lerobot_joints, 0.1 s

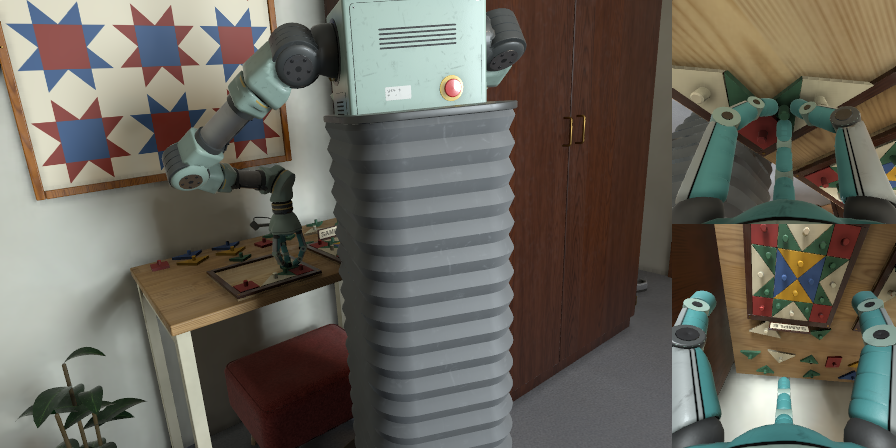R joints 55 -3 -48 78 153 157 77, 521 26 234, 0 0 -100, 0 100 0, 142, tips 0 -82 147, 71 41 147, -71 41 147. L joints 33 51 -72 110 -159 91 45, 349 265 33, 0 -1 -100, 97 22 0, 17, tips 0 16 146, 14 -8 146, -14 -8 146. Torso joints 497. Base. Camera -905 319 462, 95 -15 -26, -18 -98 -9
{"right_j1.pos": 55.2, "right_j2.pos": -2.9, "right_j3.pos": -47.7, "right_j4.pos": 77.6, "right_j5.pos": 153.1, "right_j6.pos": 156.7, "right_j7.pos": 76.9, "right_grip.pos": 100, "right_thumb_x.pos": 0.0, "right_thumb_y.pos": -81.8, "right_thumb_z.pos": 146.7, "right_index_x.pos": 70.7, "right_index_y.pos": 40.8, "right_index_z.pos": 146.7, "right_middle_x.pos": -70.7, "right_middle_y.pos": 40.8, "right_middle_z.pos": 146.7, "left_j1.pos": 33.3, "left_j2.pos": 50.5, "left_j3.pos": -71.8, "left_j4.pos": 110.1, "left_j5.pos": -159.1, "left_j6.pos": 90.9, "left_j7.pos": 44.9, "left_grip.pos": 12, "left_thumb_x.pos": 0.0, "left_thumb_y.pos": 16.5, "left_thumb_z.pos": 146.0, "left_index_x.pos": 14.4, "left_index_y.pos": -7.9, "left_index_z.pos": 146.2, "left_middle_x.pos": -14.3, "left_middle_y.pos": -8.0, "left_middle_z.pos": 146.1, "t1.pos": 497.5, "forward.pos": 0.0, "left.pos": 0.0, "turn_left.pos": 0.0}

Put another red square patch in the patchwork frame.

{"right_j1.pos": 55.2, "right_j2.pos": -2.9, "right_j3.pos": -47.7, "right_j4.pos": 77.6, "right_j5.pos": 153.1, "right_j6.pos": 156.7, "right_j7.pos": 76.9, "right_grip.pos": 100, "right_thumb_x.pos": 0.0, "right_thumb_y.pos": -81.8, "right_thumb_z.pos": 146.7, "right_index_x.pos": 70.7, "right_index_y.pos": 40.8, "right_index_z.pos": 146.8, "right_middle_x.pos": -70.7, "right_middle_y.pos": 40.8, "right_middle_z.pos": 146.8, "left_j1.pos": 33.2, "left_j2.pos": 50.5, "left_j3.pos": -71.8, "left_j4.pos": 110.1, "left_j5.pos": -159.1, "left_j6.pos": 90.9, "left_j7.pos": 44.9, "left_grip.pos": 15, "left_thumb_x.pos": 0.0, "left_thumb_y.pos": 19.3, "left_thumb_z.pos": 146.0, "left_index_x.pos": 15.5, "left_index_y.pos": -8.7, "left_index_z.pos": 146.3, "left_middle_x.pos": -16.3, "left_middle_y.pos": -8.8, "left_middle_z.pos": 146.2, "t1.pos": 497.5, "forward.pos": 0.0, "left.pos": 0.0, "turn_left.pos": 0.0}
